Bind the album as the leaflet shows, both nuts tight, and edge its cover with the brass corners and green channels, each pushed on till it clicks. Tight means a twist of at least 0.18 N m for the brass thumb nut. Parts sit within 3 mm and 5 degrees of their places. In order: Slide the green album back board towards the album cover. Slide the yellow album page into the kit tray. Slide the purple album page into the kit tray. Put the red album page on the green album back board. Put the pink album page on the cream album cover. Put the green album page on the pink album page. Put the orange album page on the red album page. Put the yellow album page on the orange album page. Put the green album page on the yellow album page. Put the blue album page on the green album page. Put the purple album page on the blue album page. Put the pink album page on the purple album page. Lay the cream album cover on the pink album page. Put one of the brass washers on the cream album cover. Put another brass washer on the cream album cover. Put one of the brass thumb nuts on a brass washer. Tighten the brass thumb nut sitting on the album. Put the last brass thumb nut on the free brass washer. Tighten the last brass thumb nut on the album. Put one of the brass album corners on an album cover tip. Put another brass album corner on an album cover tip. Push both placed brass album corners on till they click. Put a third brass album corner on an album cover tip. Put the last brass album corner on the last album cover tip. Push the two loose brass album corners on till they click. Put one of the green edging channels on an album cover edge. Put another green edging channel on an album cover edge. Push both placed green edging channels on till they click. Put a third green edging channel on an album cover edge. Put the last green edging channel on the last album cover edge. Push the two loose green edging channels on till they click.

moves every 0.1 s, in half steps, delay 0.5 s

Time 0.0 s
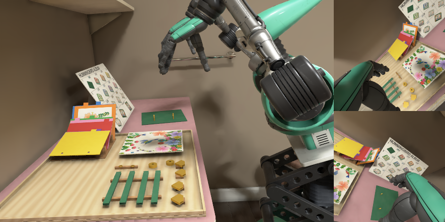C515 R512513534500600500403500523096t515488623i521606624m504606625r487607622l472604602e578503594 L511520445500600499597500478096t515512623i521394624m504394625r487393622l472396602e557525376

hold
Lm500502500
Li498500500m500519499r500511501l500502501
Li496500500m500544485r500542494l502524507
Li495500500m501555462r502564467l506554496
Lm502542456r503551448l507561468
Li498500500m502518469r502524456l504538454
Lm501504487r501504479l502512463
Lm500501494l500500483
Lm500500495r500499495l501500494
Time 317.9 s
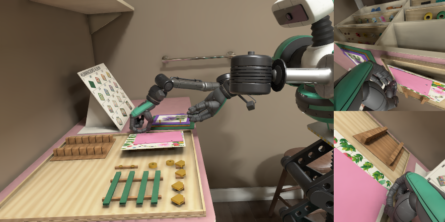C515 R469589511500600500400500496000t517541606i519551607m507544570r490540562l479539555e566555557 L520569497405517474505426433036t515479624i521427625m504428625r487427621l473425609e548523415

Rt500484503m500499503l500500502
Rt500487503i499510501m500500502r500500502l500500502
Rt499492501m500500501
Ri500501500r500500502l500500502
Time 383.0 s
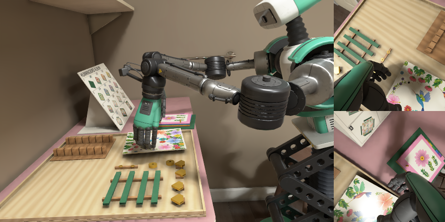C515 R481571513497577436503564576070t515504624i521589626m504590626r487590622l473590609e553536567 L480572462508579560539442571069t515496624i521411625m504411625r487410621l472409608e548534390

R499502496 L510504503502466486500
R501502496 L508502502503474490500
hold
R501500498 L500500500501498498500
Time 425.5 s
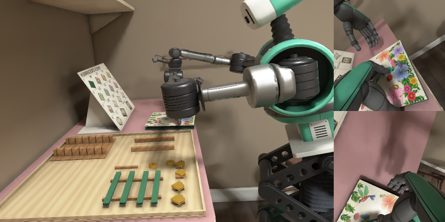C515 R499571583479577440515564576058t515510624i521583625m504584625r487584622l473583610e590536598 L508584539500600500504500400084t515502625i520404627m504400625r488400622l472404607e507538429

R500496494507466511500t500510500i500495500m500495500r500494500l500495500 L495490456t500496500i500512500m500511500r500511500l500504500
R498494493507466511500t500509500i500495500m500495500r500495500l500496500 L495492456498502499500t500498500i500505500m500505500r500505500l500502500
R498494493507466511500t500504500m500497500 L495492456t500498500i500505500m500504500r500504500
R500494494507464511500i500498500m500499500 L493492456i500501500m500501500
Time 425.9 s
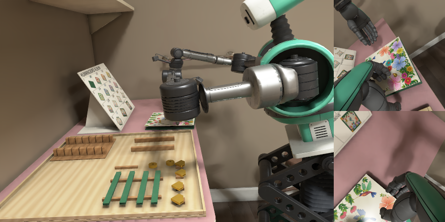C515 R499571581488579440490559580030t515523624i521567625m504568625r487569622l473569609e592537599 L506582529500600500503500400058t515487624i521414625m504416625r488415622l472419609e506536419

R500494492507464511500t500507498i499495499m500498500 L493494456500502500500t500494499i500503499m500502499
R500494492507466511500t500501500i499500500m500499500 L495496456t499500500i500501500m500501500
R500496492507466511500i500501500 L495496456t500496500i500503500m500502500e511492459
R500496494507466511500 L493494456t500502501i500500501m500500501
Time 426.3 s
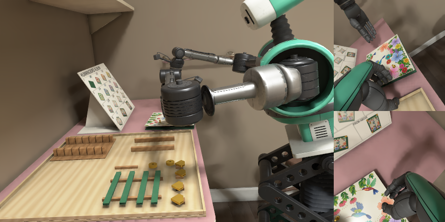C515 R499570580497582443465552578012t515533625i521560626m504561625r487560622l472563609e593537599 L504580520500600500502500400041t515481624i521424625m504425625r488424622l472424609e508536410

R498494493509466511500e508494502 L493494456500502500500m500499500
R499494491509464511500 L495498455
R500496492507464511500 L495498455t500501500
R500498492505466510500 L493498456498502499500
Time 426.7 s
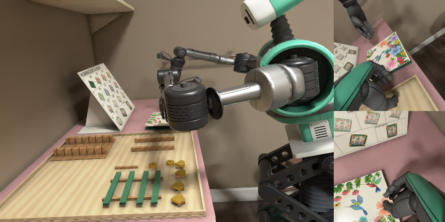C515 R500569579505585448442544568008t515535624i521558625m504559625r487560622l472562609e595537599 L503580510500600500501500400036t515478624i521427625m504427625r488426622l472424609e510536401

R500498492507466511500 L493498456
R500500492507466511500 L495500456
R500500492507466511500 L495500456
R500502492507464511500 L493500456500502500500
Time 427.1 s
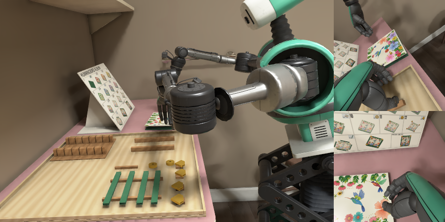C515 R499568578510589455425536555010t515534624i521559625m504559625r487560622l472562609e596536600 L501579502500600501500501400038t515479625i521427626m504427625r488426622l472424609e512535395

R500504492507464511500 L493502456
R500504492507466511500 L493502456
R501506490507466511500 L495502456
R502508492507466511500 L493502456500502500500
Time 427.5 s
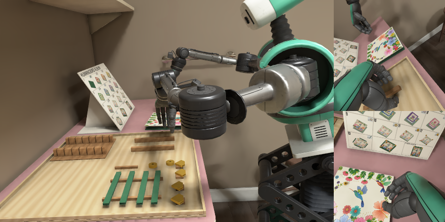C515 R500568576514592463411527535010t515534624i521559625m504559625r487560622l472562609e598537600 L500579492500600500499500400038t515480625i521427626m504426625r488426622l472424609e516536387

R502508492507464511500 L493502456
R502510492507464511500 L494504454
R500512492507466511500e504500501 L495504455e527490473
R500514492507466511500 L495502456500502500500e527488473
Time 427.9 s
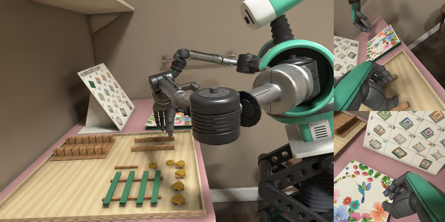C515 R500570575515595474402518509010t515534624i521559625m504559625r487560622l472562609e599538600 L498579482500600500498500400038t515480625i521427626m504426625r488426622l472424609e523536377

R502514492507466511500 L492502458
R503518490507464511500 L493504456
R502518492507464511500 L493504456
R502520492507466511500 L493502456498502499500
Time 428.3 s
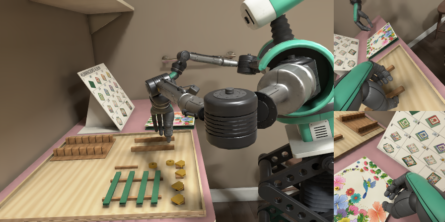C515 R500572573513598483402510484010t515534624i521559625m504559625r487560622l472562609e599539600 L496580472500600500498500400038t515480625i521427626m504426625r488426622l472424609e529535371

R502522492507466511500 L493502456
R502524492507464511500 L495504456
R502522492507464511500 L493504456500502500500
R502516494504474508500 L496502467
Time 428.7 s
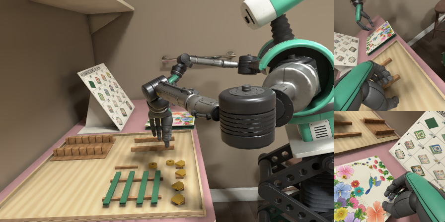C515 R500576572508599492409504459010t515534624i521559625m504559625r487560622l472562609e599540600 L495581462500600501497501400038t515480625i521427626m504426625r488426622l472424609e534533366

L498500485
hold
hold
L512510481
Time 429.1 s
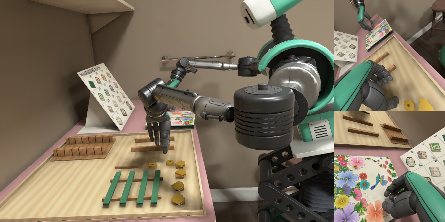C515 R500580571502600498420501439010t515534624i521559625m504559625r487560622l472562609e599542600 L494582454500600500496500400038t515480625i521427626m504426625r488426622l472424609e539533363

L526520464
L525524466
L515524480
L507524492
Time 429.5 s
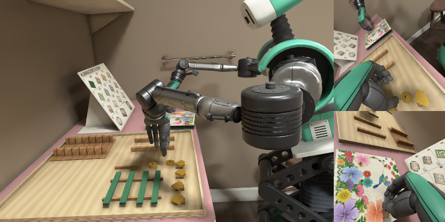C515 R500582570500600500426500433010t515534624i521559625m504559625r487560622l472562609e599543599 L493582451500600500495500400038t515480625i521427626m504426625r488426622l472424609e541532361

L501520498
L500510500
hold
hold
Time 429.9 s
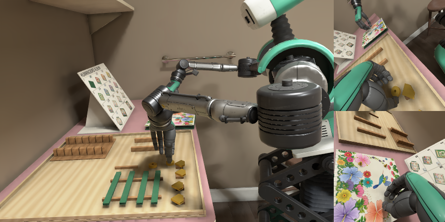C515 R500582570500600500425500433010t515534624i521559625m504559625r487560622l472562609e599543599 L497586445500600500495500400038t515480625i521427626m504426625r488426622l472424609e548531357

hold
hold
L498498499
hold
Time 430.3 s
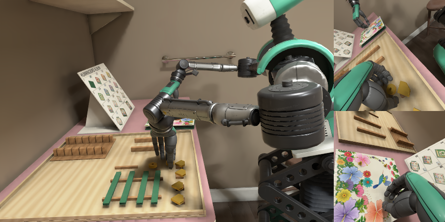C515 R500582570500600500425500433010t515534624i521559625m504559625r487560622l472562609e599543599 L497589444500600500495500400038t515480625i521427626m504426625r488426622l472424609e548531357

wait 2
Lt500495500i500506500m500505500r500505500l500505500
hold
Lt500495500i500506500m500505500r500505500l500505500
Lt500495500i500507500m500505500r500505500l500505500
Lt500496500i500507500m500505500r500505500l500505500
Lt500495500i500507500m500505500r500505500l500505500
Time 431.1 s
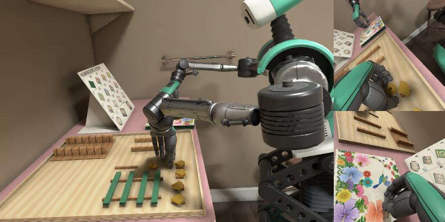C515 R500582570500600500425500433010t515534624i521559625m504559625r487560622l472562609e599543599 L497589444500600500495500400038t515480625i521427626m504426625r488426622l472424609e548531357

Lt500495500i500503499m500505500r500505500l500505500
Lt500500499i500501499m500505500r500505500l500505500
Lt500495499i500505499m500501500r500507500l501507500
Lt501487497i500509498m500502499r500506500
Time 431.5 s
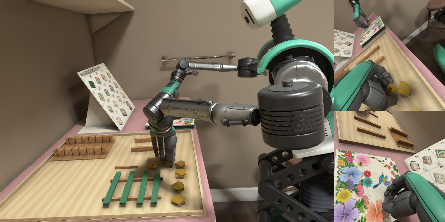C515 R500582570500600500425500433010t515534624i521559625m504559625r487560622l472562609e599543599 L497589444500600500495500400026t515474625i521434626m504432625r488432622l472430609e548531357

Lt501482495i500510497m500502498
Lt501484495m500503498
Lt502484495i499510497m500505498r500501500l500502500
Li499511497m500506498
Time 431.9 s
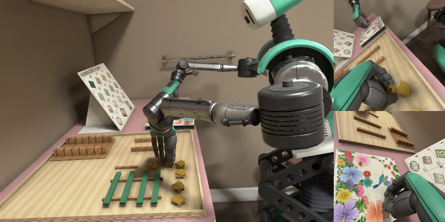C515 R500582570500600500425500433010t515534624i521559625m504559625r487560622l472562609e599543599 L497589444500600500495500400020t515473625i521438626m504438626r488439622l472437609e548531357

hold
hold
Lt503484495i499512496
L500490500t503483495m501506498
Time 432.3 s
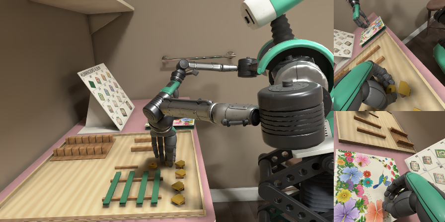C515 R500582570500600500425500433010t515534624i521559625m504559625r487560622l472562609e599543599 L497589444500600500495500400017t514469624i522439626m504436625r488444622l473442609e548531357

L500474500
L498462518
L495460549500498500500t502482495i498513496
L488466578t502482494m500507497
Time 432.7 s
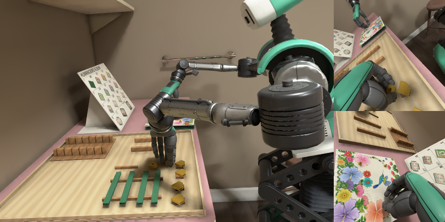C515 R500582570500600500425500433010t515534624i521559625m504559625r487560622l472562609e599543599 L497589444500600500495500400016t515469624i522439626m504437625r488445622l473443609e548531357

L485478596500498500500e424512549
L484486604500498500500t503481494i499513495
L486490605500496500500t503480494i500514495
L486492605
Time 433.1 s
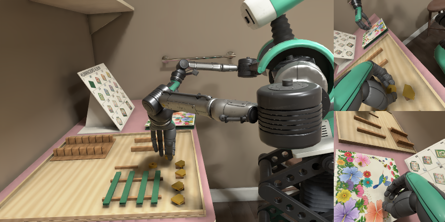C515 R500582570500600500425500433010t515534624i521559625m504559625r487560622l472562609e599543599 L497582449500600500495500400016t515470624i522439626m505437625r488445622l473443609e544531359

L486494605t503480493
L483496606501498503500e441502580
L483498606501496503500e446498586
L483498606e453500590
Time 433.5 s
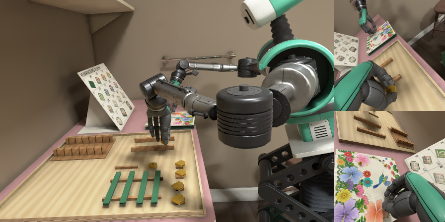C515 R500582570500600500425500433010t515534624i521559625m504559625r487560622l472562609e599543599 L494579471501600500497500400016t515470624i521440626m504437625r488445622l473443609e528534371

L483502606502498501500e460502594
L483500606502496501500
L485504607
L483506606
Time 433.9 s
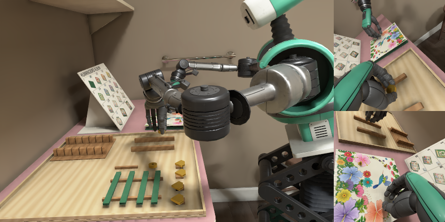C515 R500582570500600500425500433010t515534624i521559625m504559625r487560622l472562609e599543599 L491578491501600500499500400016t515469624i522440626m504437625r488445622l473443609e518536385

L483506606501498503500
L482506605501496503500e499494604
L483506606e506494609
L487504582e511498585
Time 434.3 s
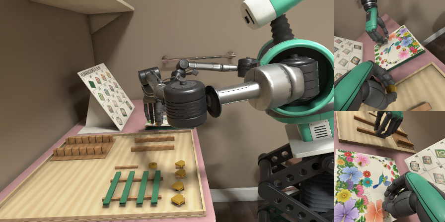C515 R500582570500600500425500433010t515534624i521559625m504559625r487560622l472562609e599543599 L488578516501600500501500400016t515469624i522440626m504437625r488445622l473443609e508536411

L494504540501498503500
hold
hold
hold
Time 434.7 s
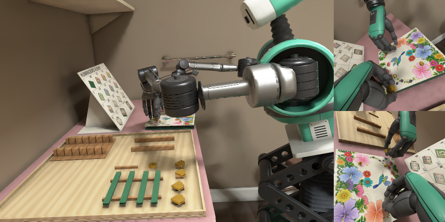C515 R500582570500600500425500433010t515534624i521559625m504559625r487560622l472562609e599543599 L485580539501600499502499400016t515469624i522440626m504437625r488445622l473443609e507535434

hold
R502510501502500501500
R504518501
R504514501
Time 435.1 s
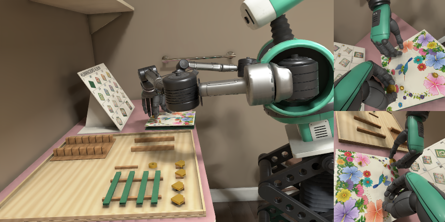C515 R500582570500600500425500433010t515534624i521559625m504559625r487560622l472562609e599543599 L484580544500600500503500400016t515469624i522440626m504437625r488445622l473443609e508535439

hold
hold
hold
R500504500
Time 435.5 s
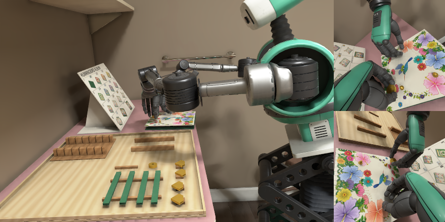C515 R500584571500600500425500433010t515534624i521559625m504559625r487560622l472562609e599543599 L484580544500600500503500400016t515469624i522440626m504437625r488445622l473443609e508535439

R500508500
R502514501t499500500
R502520501
R502526501
R500530500
Lt504481494i498514495m500507497
hold
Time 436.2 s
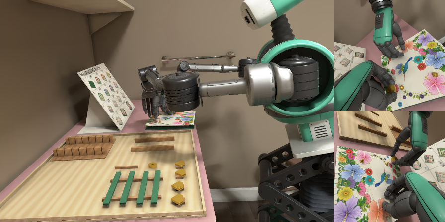C515 R500584571499600500425500433010t515534624i521559625m504559625r487560622l472562609e600544599 L484580544500600500503500400016t515469624i522440626m504437625r488445622l473443609e508535439

hold
R502532501 L508504502
R502534501 L518508503
Ri500501501 L520510504t501480494
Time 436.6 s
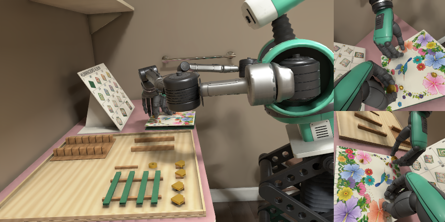C515 R500584571499600501425500434010t515534624i521559625m504559625r487560622l472562609e600544599 L484580544500600500503500400016t516469624i522440626m504437625r488445622l473443609e508535439

L518510503
R501536503i500502501 L510508503
L499508502501498498500
hold
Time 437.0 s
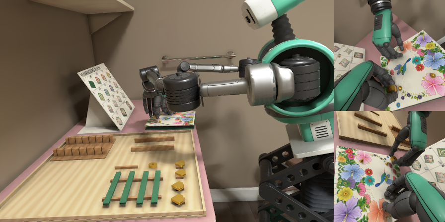C515 R500584570499600501425500434010t515534624i521559625m504559625r487560622l472562609e600544599 L487581544500600500503500400016t517470624i521440626m504438625r488445622l473443609e508536438

L497504503
Ri500503501 L497504503
Rt500501500 L496504505
L495504503
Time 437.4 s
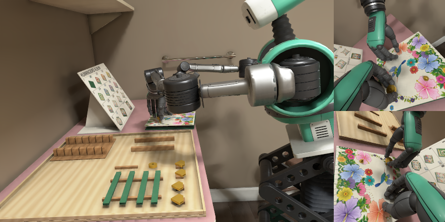C515 R500584570499600500425499434010t515533624i521558625m504559625r487560622l472562609e599544599 L489582544500600500504500400016t516470625i521440626m504438625r488445622l473443609e508536437

Ri500504501 L495506503
Rt500502500 L495508503
L497512503
hold
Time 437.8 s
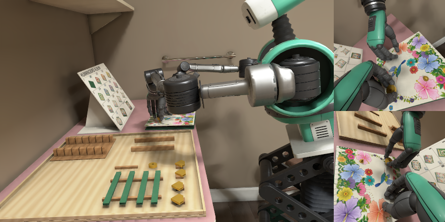C515 R500584570499600500425499434010t515533624i521558625m504559625r487560622l472562609e600544599 L489583544500600501504501400016t516470625i521440626m504438625r488445622l473443609e508537438

hold
Lt500480493m501505499
Ri501504501
hold
